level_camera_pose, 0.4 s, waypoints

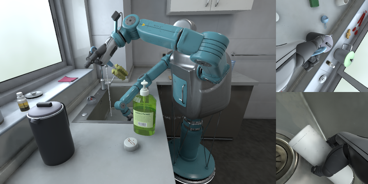R -43 673 893, -3 99 -12, 95 7 31, 49, tips 15 16 124, 20 80 125, 4 81 125. L -213 73 532, -100 0 2, 1 -93 37, 0, tips 64 -96 79, 22 -45 60, 4 -44 55. Base. Camera 695, -1 39 92, 100 1 0
R489668473497599488595507531049t500500500i500500500m500500500 L447518383400500502501407537000t500500500i500500500m500500500 B500500500

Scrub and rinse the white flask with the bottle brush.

R489668473497599488595507531034t503539488i500472493m500485496 L447518383400500502500407537000t499500500i500497495m501495496
